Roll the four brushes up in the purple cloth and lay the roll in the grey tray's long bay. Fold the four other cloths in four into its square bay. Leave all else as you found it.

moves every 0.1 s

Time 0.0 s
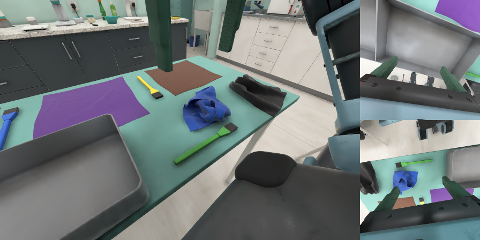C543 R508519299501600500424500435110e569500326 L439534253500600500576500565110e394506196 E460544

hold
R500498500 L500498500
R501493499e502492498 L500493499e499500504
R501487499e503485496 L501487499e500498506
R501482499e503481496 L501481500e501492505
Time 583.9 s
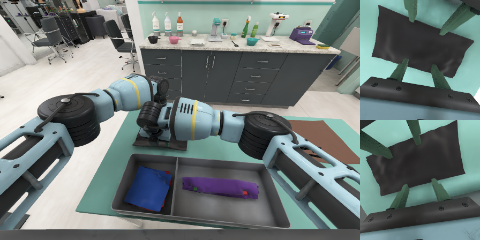C546 R478626331502598519599501485059e551566299 L476627354499598480400500503059e438556301 E500546

R497505504502494497500 L504505495500506500500
L502502497500504500500
hold
R500500500
hold
R500501500 L500501501
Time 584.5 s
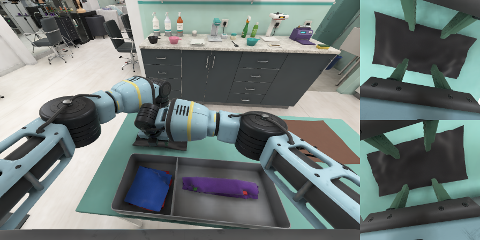C546 R478628332503598521600499490059e549566299 L477628353498598480400500510059e438557301 E500546

R500505501 L499505501
R501510502 L499510501
R502512502500499500500 L499512500500500499500e503504501
R502511502 L499511500
R501507501 L498506501
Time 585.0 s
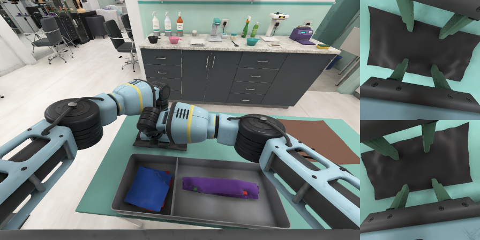C546 R478632333503598521600499491059e549568298 L477632353499598479400501510059e439558300 E500546

hold
hold
hold
R500500501 L500501500
R500502501 L500502500
R500503501 L500503499
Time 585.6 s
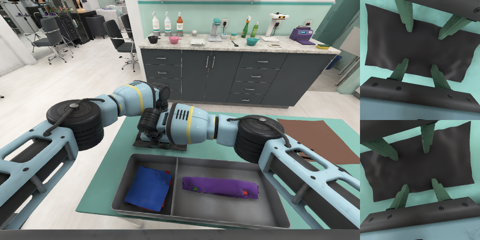C546 R478633333503598521600499491059e548568298 L476633353499598480400501510059e440559300 E500546

R500504500 L500504499
R500504501
L500504499
hold
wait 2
L500504499499499500500
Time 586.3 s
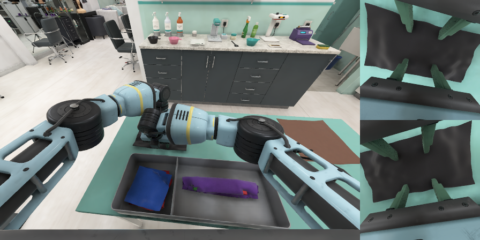C546 R478634334503598521600499491059e548569298 L476634354498598480400500509059e440559300 E500546

R500504501500500500496 L500504499499499500496
hold
L500504499499500500497
R500503500 L500504500499500500490
hold
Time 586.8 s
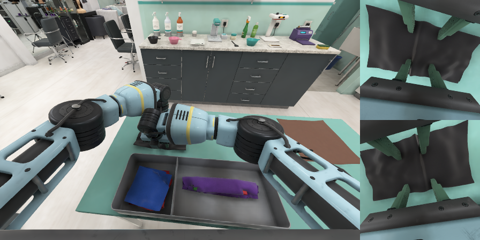C546 R478634334503598521600499491055e548569298 L476634354497598479400499509046e441559300 E500546

L500504500500500499509
R500504501
hold
L499504500499500500500
hold
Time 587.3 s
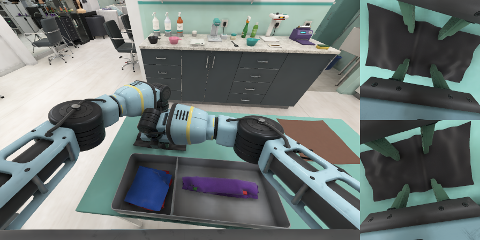C546 R478634334503598521600499491055e548569298 L477634354498598479400500509054e441559300 E500546

hold
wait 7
L499505499
hold
L499504500
hold
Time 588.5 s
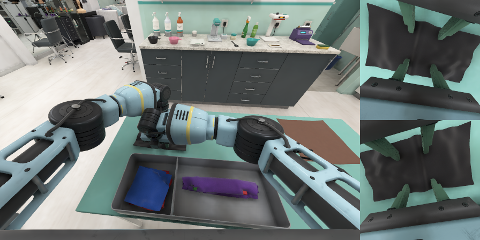C546 R478634334503598521600499491055e548569298 L477634354498598480400500509054e441559300 E500546

hold
hold
L499505500
hold
hold
hold
hold
L499504500
hold
hold
hold
L499505500
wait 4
L499504500
hold
hold
L499505499
hold
L499504500
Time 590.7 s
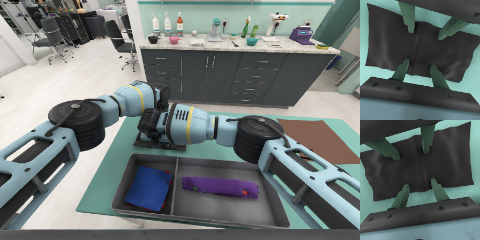C546 R478634334503598521600499491055e548569298 L477634354498598480400500509054e441560300 E500546

hold
hold
L499505500
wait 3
R500505500499500500495 L499504499500500500496
hold
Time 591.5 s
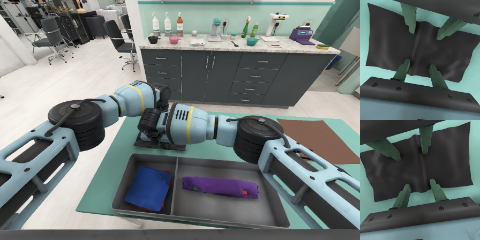C546 R478634334503598520600499491051e548569298 L476634353497598480400499509051e440560300 E500546

L499505500499500499497
R501504500
L500504500
L500504500500500500500
hold
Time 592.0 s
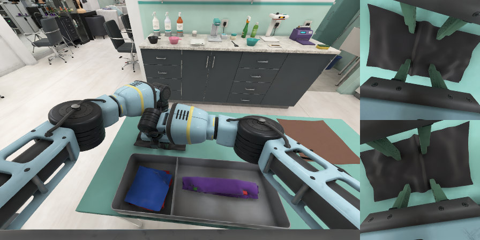C546 R478634334503598520600499491050e548569298 L476634353498598480400500509048e441560300 E500546

hold
L500505500499500500503
hold
R500505501
L499504499500500499497
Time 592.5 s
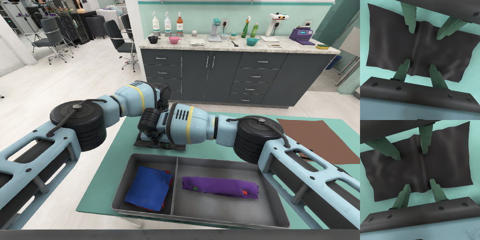C546 R478634334503598520600499491050e548569298 L476634354498598479400499509051e441560300 E500546

hold
R500504500 L500504500
hold
L500505500
hold
L500504500500500500503
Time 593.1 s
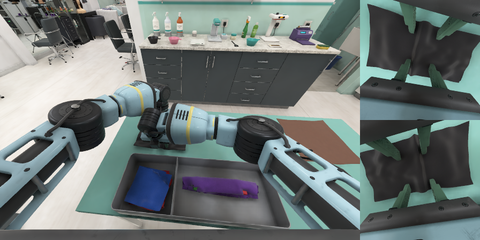C546 R478634334503598520600499491050e548569298 L476634354498598480400500509048e440560300 E500546

hold
hold
R500505501
L500505500
R501504500 L499505500499500499497
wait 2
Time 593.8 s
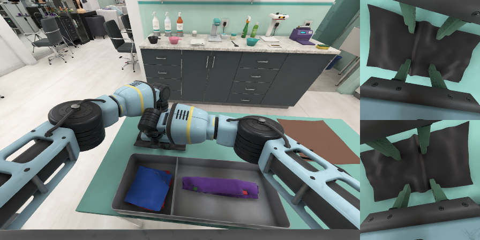C546 R478634334503598520600499491050e548569298 L476634353498598479400500509048e440560300 E500546

L500504500500500500500
R500505501
hold
R500504500 L500505500499500500503
hold
